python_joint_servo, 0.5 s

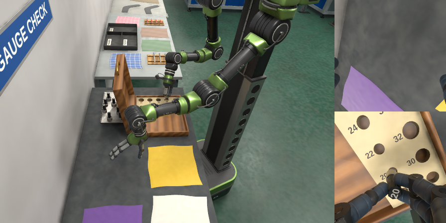R joints -10 -26 128 23 -70 144, 340 -134 122, 0 0 -100, -71 -71 1, 5, tips 0 -9 145, 12 12 146, -12 13 146. L joints 0 37 56 0 -104 0, 727 221 135, 48 0 -88, -88 0 -48, 126, tips 0 75 145, 12 -74 147, -12 -74 147. Torso joints 781. Base. Camera 919 875 1015, -38 -65 -66, -89 45 7
right.servo_j([-0.180, -0.453, 2.240, 0.398, -1.214, 2.507])
right.gripper.move(0.005)
right.move_thumb(0.000, -0.009, 0.145)
right.move_index(0.012, 0.012, 0.146)
right.move_middle(-0.012, 0.013, 0.146)
left.servo_j([0.000, 0.647, 0.973, 0.000, -1.818, 0.000])
left.gripper.move(0.126)
left.move_thumb(0.000, 0.075, 0.145)
left.move_index(0.012, -0.074, 0.147)
left.move_middle(-0.012, -0.074, 0.147)
torso.move(0.781)
base.move(0.000, 0.000, 0.000)

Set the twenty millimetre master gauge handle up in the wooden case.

right.servo_j([-0.233, -0.446, 2.169, 0.358, -1.170, 2.544])
right.gripper.move(0.000)
right.move_thumb(0.000, 0.004, 0.138)
right.move_index(0.012, 0.001, 0.141)
right.move_middle(-0.012, 0.000, 0.140)
